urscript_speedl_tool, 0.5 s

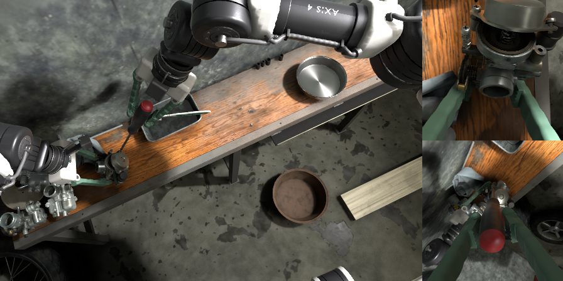R -180 560 285, -54 83 -14, 80 45 -39, 26. L -344 778 217, 34 94 7, 21 0 -98, 42. Camera 805, -5 93 37, 100 5 0

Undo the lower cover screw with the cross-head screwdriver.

speedl(in_tool([0.009, 0.000, -0.002, -0.01, -0.01, 1.99]), a=5) # right
rq_move(254) # right
speedl(in_tool([0.000, 0.000, 0.000, 0.00, 0.00, 0.00]), a=5) # left
rq_move(186) # left
